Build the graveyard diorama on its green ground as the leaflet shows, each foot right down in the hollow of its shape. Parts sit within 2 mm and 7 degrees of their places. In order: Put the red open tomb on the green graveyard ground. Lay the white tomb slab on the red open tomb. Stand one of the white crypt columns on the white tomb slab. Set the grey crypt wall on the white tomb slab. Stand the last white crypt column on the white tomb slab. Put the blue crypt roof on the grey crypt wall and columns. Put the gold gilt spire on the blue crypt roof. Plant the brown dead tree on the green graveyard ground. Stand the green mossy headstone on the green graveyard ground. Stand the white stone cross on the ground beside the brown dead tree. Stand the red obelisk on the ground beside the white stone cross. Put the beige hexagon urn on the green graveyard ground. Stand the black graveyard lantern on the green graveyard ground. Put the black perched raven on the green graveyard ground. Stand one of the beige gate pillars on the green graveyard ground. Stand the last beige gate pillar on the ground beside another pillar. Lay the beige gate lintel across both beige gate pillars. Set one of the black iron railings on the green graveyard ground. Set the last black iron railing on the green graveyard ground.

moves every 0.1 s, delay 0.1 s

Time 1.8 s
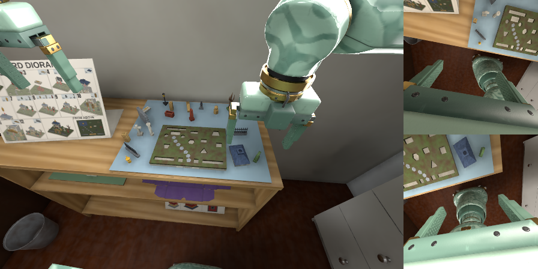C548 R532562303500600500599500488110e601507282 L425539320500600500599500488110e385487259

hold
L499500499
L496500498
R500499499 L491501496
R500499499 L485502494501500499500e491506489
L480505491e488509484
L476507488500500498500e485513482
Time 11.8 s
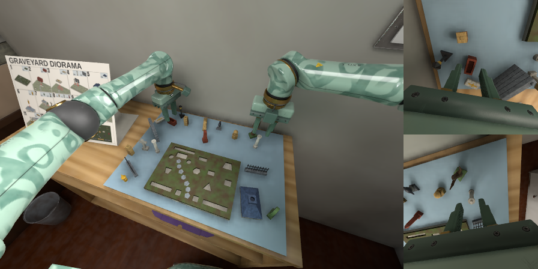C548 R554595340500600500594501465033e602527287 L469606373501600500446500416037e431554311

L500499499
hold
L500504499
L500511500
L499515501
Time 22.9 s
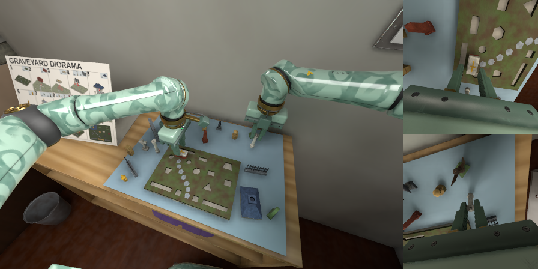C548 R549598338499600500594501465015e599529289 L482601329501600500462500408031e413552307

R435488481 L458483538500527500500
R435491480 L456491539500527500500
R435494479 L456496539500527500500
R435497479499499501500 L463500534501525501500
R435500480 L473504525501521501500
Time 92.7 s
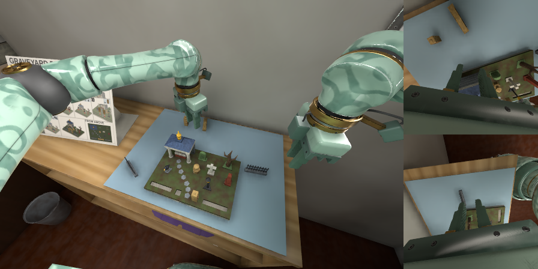C548 R557575300500600500478500402021e621519268 L494589349506600503566498425033e427535312

L479522550498470503500
L485524535499475503500
L492519519500484502500
L497510507500493501500
hold
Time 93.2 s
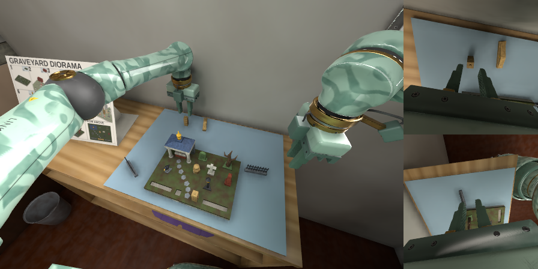C548 R557575300500600500478500402021e621519268 L485600372501600499594499465033e442540314

hold
hold
L500501499500495500500
L500502498500490500500
L500511498500492500500
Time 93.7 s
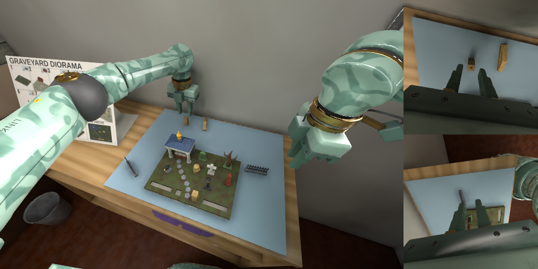C548 R557575300500600500478500402021e622519268 L485600372501600500595499468033e442540314

L500520499
L500523499
L500517499
L500509499
L500504499501500500467
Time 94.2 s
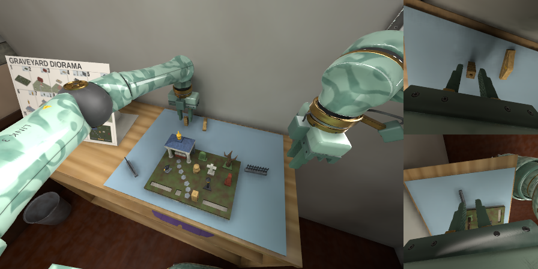C548 R557575300500600500478500402021e622519268 L485609371501600499597499475033e443545313

hold
hold
hold
L499497499
L498489495
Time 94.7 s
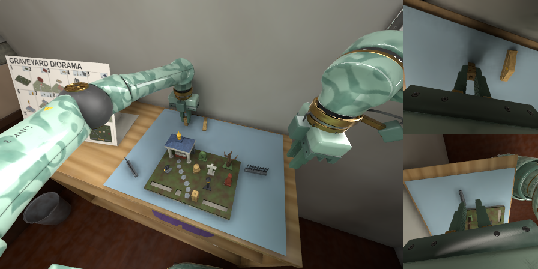C548 R557575300500600500478500402021e622519268 L485610371501600500597499475015e442545313

L496478489
L489468476500501499500
L481464462499501499500
L475465453499501500500
L474469449498501500500e449474486
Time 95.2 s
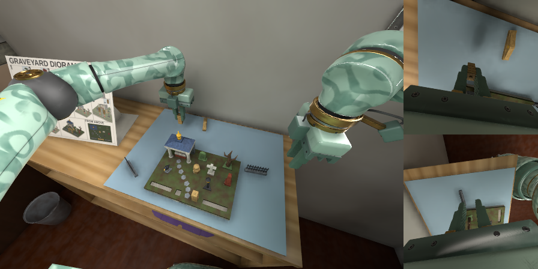C548 R557575300500600500478500402021e622519268 L478594357501600502596499473015e421536311

L476473445498501500500
L480476442498501500500
L490480439498502501500
L499485438
L511491438499501500500
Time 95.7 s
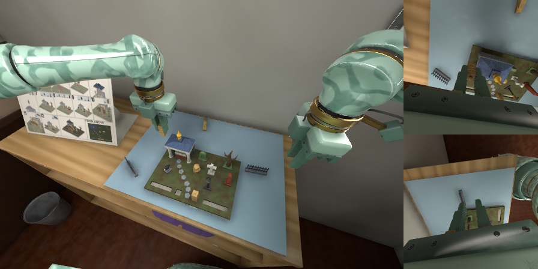C548 R557575300500600500478500402021e622519268 L471584331501600501596499471015e404527304

L519498439499501500500
L525508441499502500500
L527519446
L523533455499501500500e526518515
L516543465
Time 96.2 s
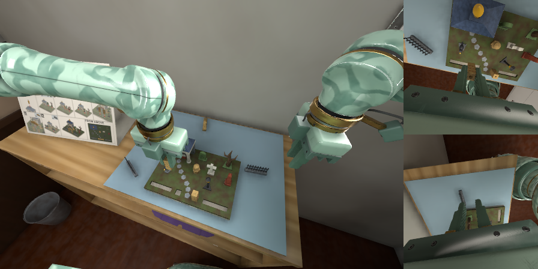C548 R557575300500600500478500402021e621519268 L481588302500600501595500469015e407522305

L509541478499501499500
L504531488
L501517495
hold
hold
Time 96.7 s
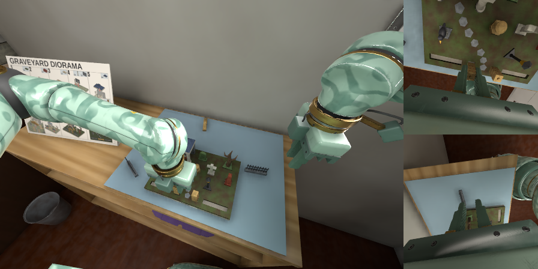C548 R557576300500600500478500402021e622519268 L484604293501600499595499468015e414535309

hold
L500501500
L500503500
L500505500
L500505500
L500505499
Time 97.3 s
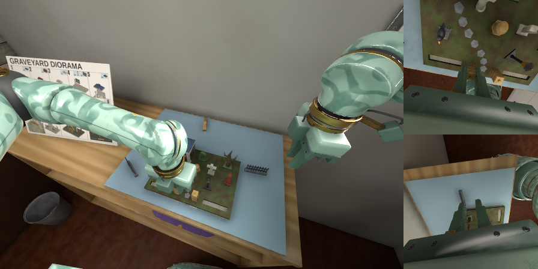C548 R557576300500600500478500402021e622519268 L484605294501600499595499468015e414536309

L500505500
hold
hold
hold
L500500500500500500510
hold
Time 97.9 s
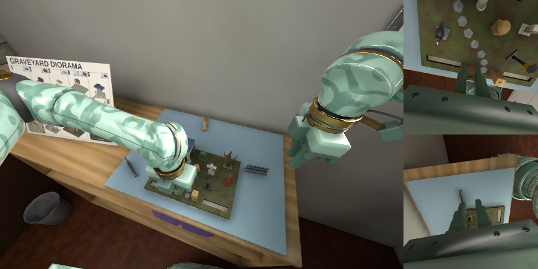C548 R557576300500600500478500402021e622519268 L484607294501600499595499468015e414537309

hold
L500500499
L500498499
L500487499
L501474502
L508464516502498500500
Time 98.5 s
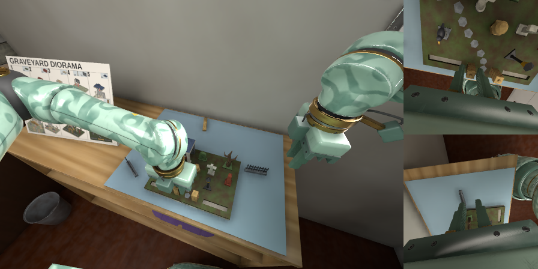C548 R557576300500600500478500402021e622519268 L485602294501600500595499468025e414533309

L518462533504496499508
L527471547504495499500
L531482555504495499500e524496507
L530492559505495498500
L528499562506495498500
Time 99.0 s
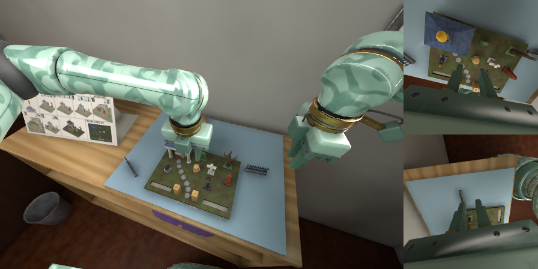C548 R557575300500600500478500402021e621519268 L496589315502600505597499475033e421525311

L522504564506495499500
L516508565505496499500
L510513566505496499500
L505517565506495499500
L502522564507495499500
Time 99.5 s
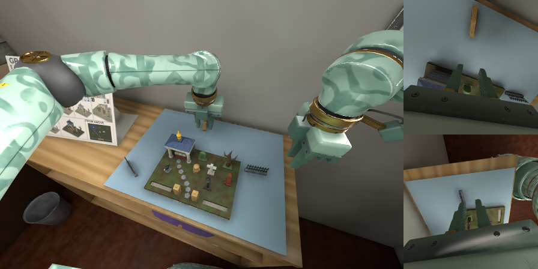C548 R557575300500600500478500402021e621519268 L505593348503599513599499483033e435531313

L501527558506495499500
L500529543505496499500
L501525526505497499500
L500516512
hold
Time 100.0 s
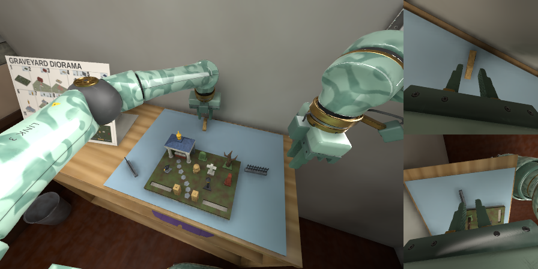C548 R557575300500600500478500402021e621519268 L506605370504598520600498490033e448542313

hold
hold
hold
L500510499
L500519498500499500500
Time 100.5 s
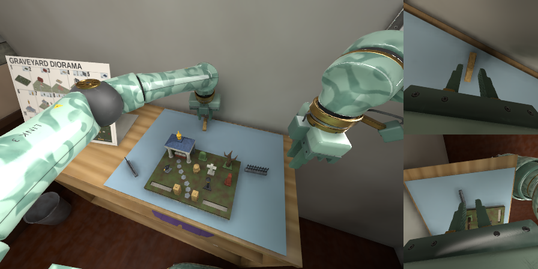C548 R557575300500600500478500402021e622519268 L506606371504598522600498490033e449543313

L500521498
L500515499
L500509499
L500503500500500500467
L500500500
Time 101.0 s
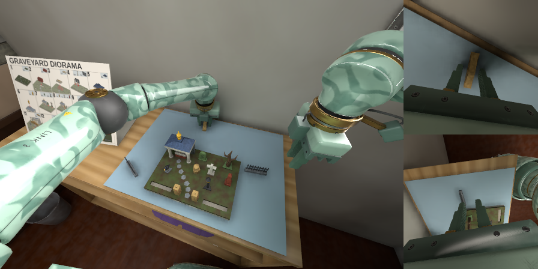C548 R557575300500600500478500402021e622519268 L506615370503598521600498491032e450548312

hold
hold
L500498499500501500500
L500487497500504500500
L500474492500509500500
L501462479500518500500
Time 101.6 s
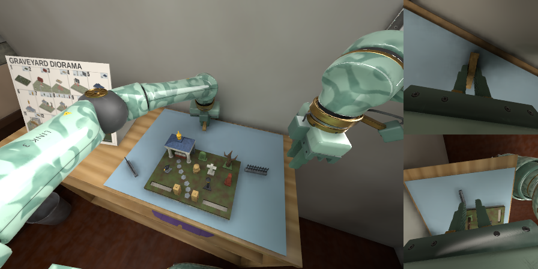C548 R557575300500600500478500402021e621519268 L506613370504598521599499489015e449547312

L502457463500527500500
L503460450500533500500
R499500501 L503468441499536501500
R495501508 L501477435499537501500
R490505516 L498484433499537501500
